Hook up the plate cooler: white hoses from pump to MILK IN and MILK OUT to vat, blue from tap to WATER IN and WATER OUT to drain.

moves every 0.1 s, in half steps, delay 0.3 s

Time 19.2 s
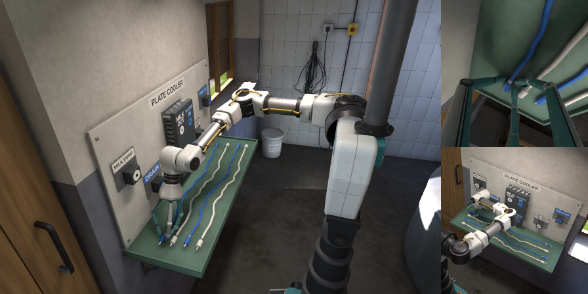C530 R439691420486592463595502469023t500471700i508503698m487507700e516597503

R506504505i496501503
R506504511i499499502
R505502514i504498501
R503500510i512497500
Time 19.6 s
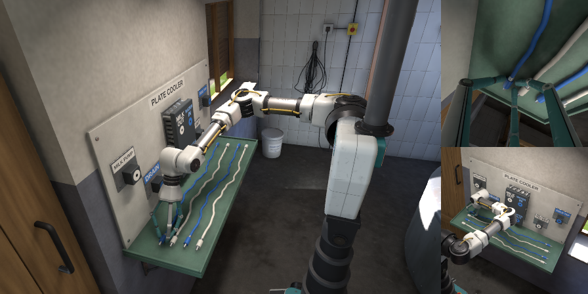C530 R439691418486592463595502470021t500471700i503505701m487507700e516597503

Ri516496498
Ri515496498
Ri515501499
Ri510506502
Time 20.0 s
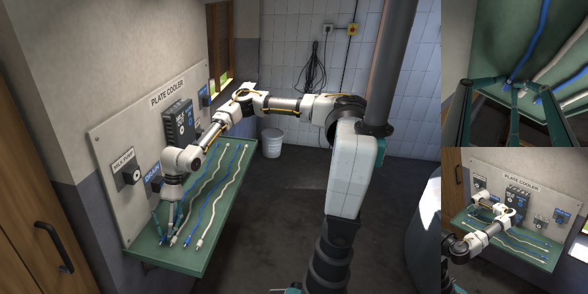C530 R440691421486592463595502470019t500471700i503501699m487507700e517598505

Ri504512505
Rt500514500i498511505
Rt500515500i487508503
Rt500513500i484505502
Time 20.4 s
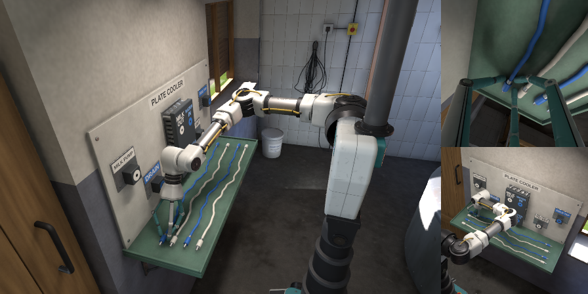C530 R440691421486592463595502470025t500471700i512499696m487507700e517597505

Rt500508500i486501502
Rt500510499i497496501
Rt500512498i508490499m502498499
Rt500512497i519488498m504496498
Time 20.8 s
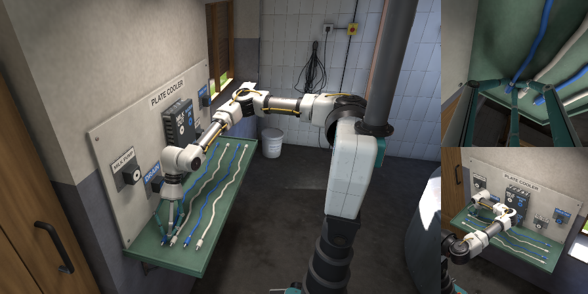C530 R440691421486592463595502469015t500484700i498509700m486509700e517597505

Rt500511496i520489498m506495497
Rt500511495i520489497m506493497
Rt500511493i518488497m505491497
Rt500511493i515487499m504488498
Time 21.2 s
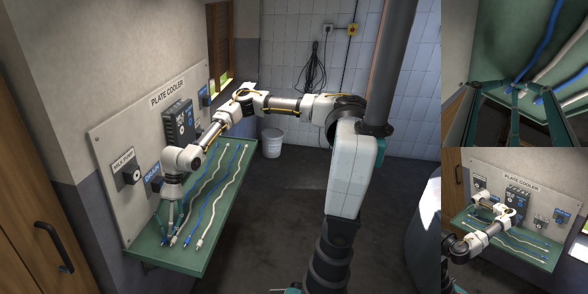C530 R440691421486592463595502470012t500487701i503507700m486510700e517597505

hold
hold
hold
Rt500512497i485498497m517489493
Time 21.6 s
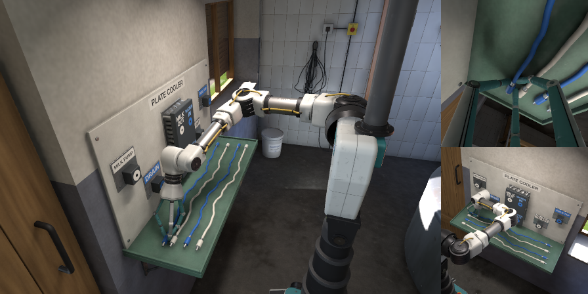C530 R440691421486592463595502470015t500485698i513501696m489508699e517597505

Rt500528489i466487485m536478480
Rt500541480i452479471m550469466
R500500497t500541480i453476471m539472471
Rt500536483i458479475m530476478
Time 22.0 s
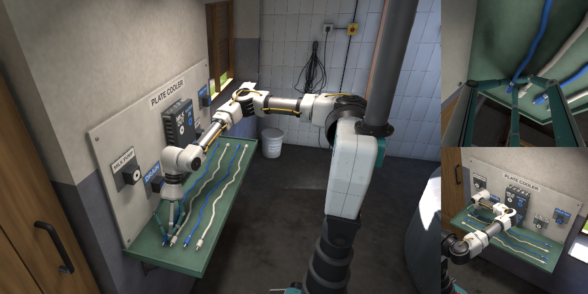C530 R440691421486592463595502470012t500485698i511501696m493508698e517597505

Rt500529488i465483482m523480485
Rt500527489i467484484m521480487
Rt500529487i464483481m523479484
Rt500534484i460480477m528476480
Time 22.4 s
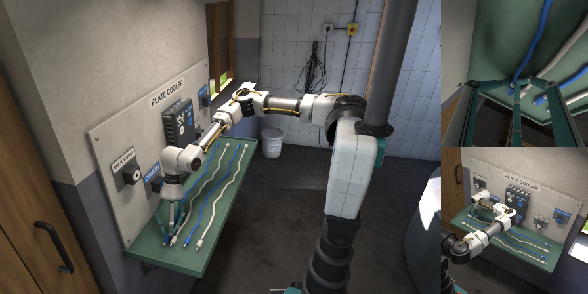C530 R440691421486592463595502470006t500487697i509502696m505505693e517598505

Rt500533485i461481478m527477481
Rt500529488i466484482m523481485
R502498496t500520492i475489489m513487492
R503496498t500502499i495501499m492499502
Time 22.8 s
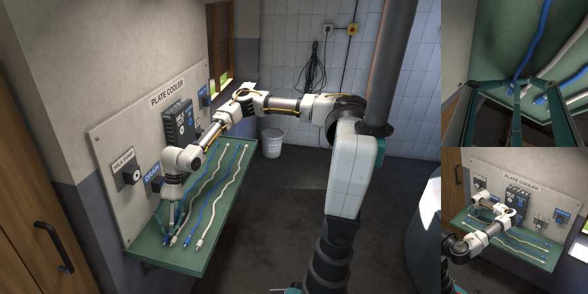C530 R440691421486592463595502470006t500487697i509502696m504505693e517598505

Rt500490502i510509503m477507506
R503494498t500489502i512511503m474509506
R502488496t500489502i515510503m480506504
R503482498t500496500i514509503
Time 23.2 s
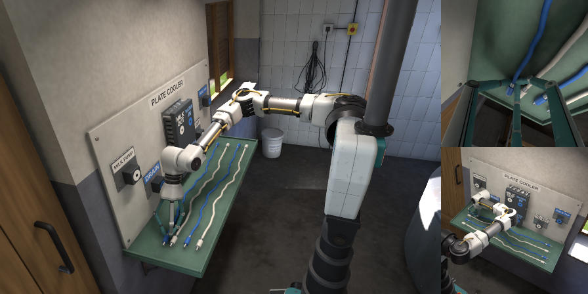C530 R440691421486592463595502469008t500485698i510503696m501506694e517597505

R503474498i512507503m499500500
R502464499t500502500i509505502
R500456497i501500500m501500500
R500456497i495497499e502472503
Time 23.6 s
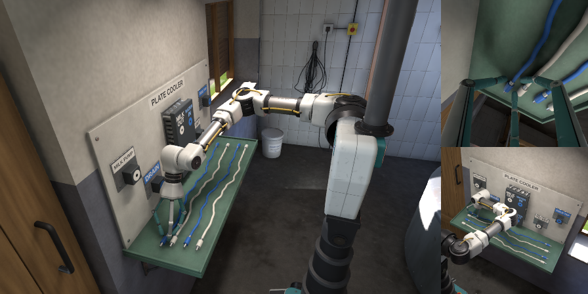C530 R440689421486592463595502470039t500474699i522514699m478513699e517596505

R500464497i494496499e501478502
R500474497
R502486496
Ri499499500
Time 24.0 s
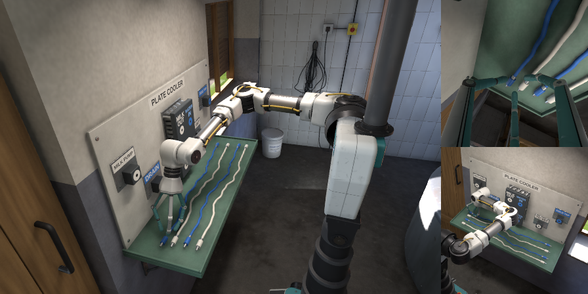C530 R440683421486592463595502469038t500476700i524515700m479513699e518592506

hold
hold
hold
Rt500495500i487492500m508495500
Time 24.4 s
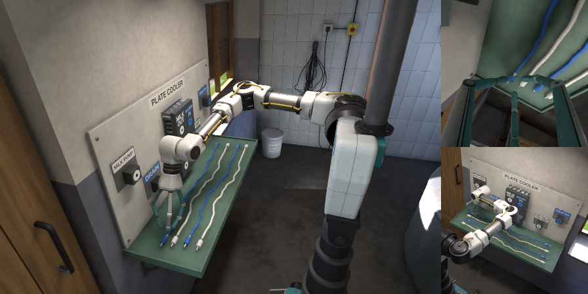C530 R440680421486592463595502470036t500476700i521512699m479513699e518591506

hold
Ri487492500
hold
hold
hold
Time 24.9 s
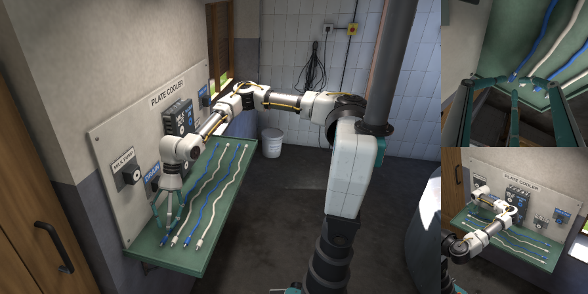C530 R440680421486592463595502470025t500471700i510506700m486508699e518591506

hold
R502498499
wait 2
R505524494500504500500
R509548488500508500500
R509564488500510500500
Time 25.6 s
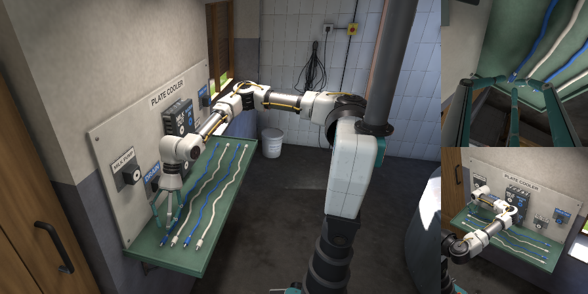C530 R440680421486592463595502470021t500471700i506503700m487508699e518591506

R506558491
R504538495
Re498508497
hold
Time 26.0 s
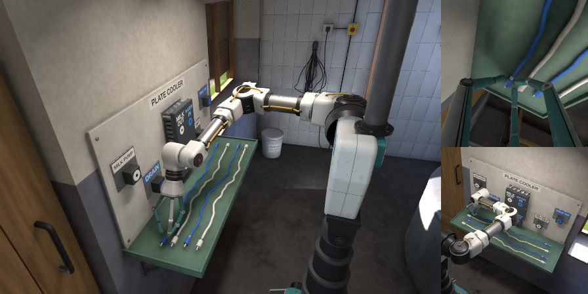C530 R441689420485592464594502465021t500471700i506503700m487508699e518596505

Ri502501501
Ri504502502
Ri505503502
Rt500516500i506504503
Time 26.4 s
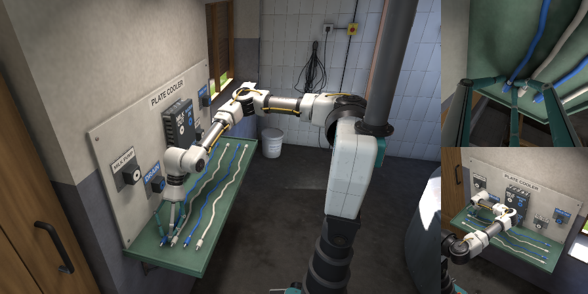C530 R441691420484592464594502465020t500471700i504502699m487508699e517597505

Ri508504503
Ri509505504
Rt500508499i510504504
Rt500510498
Rt500513496i511502503m500498500
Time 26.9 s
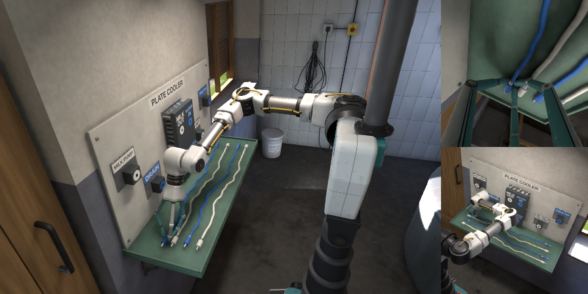C530 R441691420484592464594502465013t500483700i505504699m487508699e517596505

Rt500514496i511500503m499496501
Rt500515494i511497502m499494500
Ri511494502m499492500
Rt500514494i511491502m500490499
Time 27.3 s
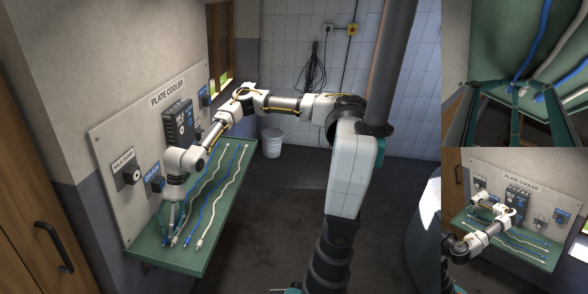C530 R441691420484592464594502465013t500486700i505506700m487510700e517596505

hold
hold
hold
Rt500507498i492493496m511493496
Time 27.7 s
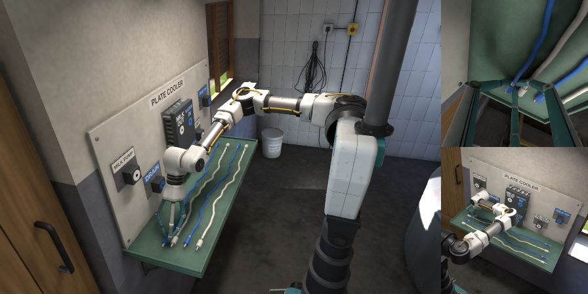C530 R441691419484592464594502465012t500486699i506506700m486509701e517596505

Rt500523490i472482484m531482484
Rt500538481i455472469m548472470
Rt500544477i451469463m548469466
Rt500540480i455471467m539472472
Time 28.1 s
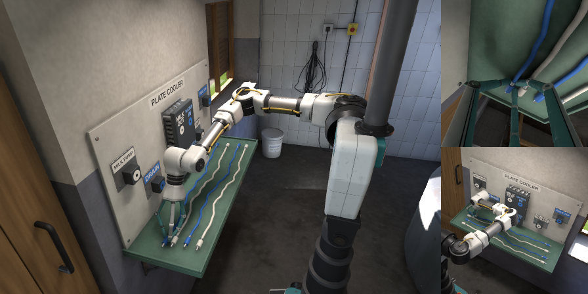C530 R441691420484592464594502465008t500486699i504505699m492508699e517597505

Rt500532486i463476476m530477481
Rt500530487i465477478m528478483
hold
hold
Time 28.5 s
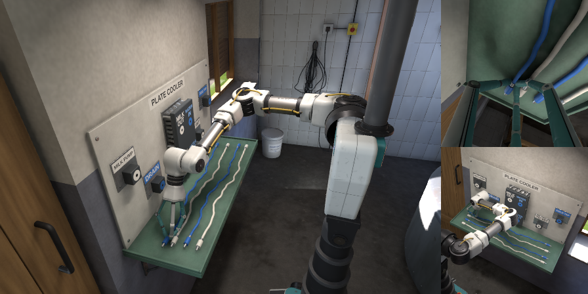C530 R441691419484592464594502465004t500487698i503504698m498506695e517597505

R503476498
R508452497500502500500
R516428498502514499500
R528422501500530497500e515448524
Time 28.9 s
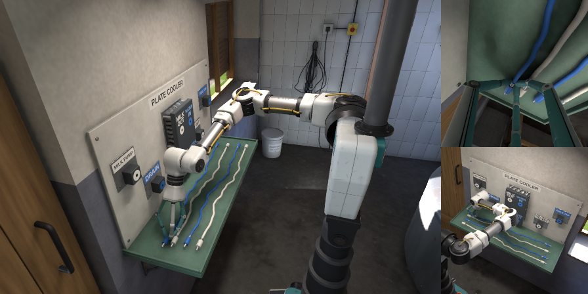C530 R442690419485592464594502465004t500486698i503504698m498506696e517596505

R536434505502546496500e520442527
R540450510504556495500e522450526
R541464511504562495500
R540466513504566495500
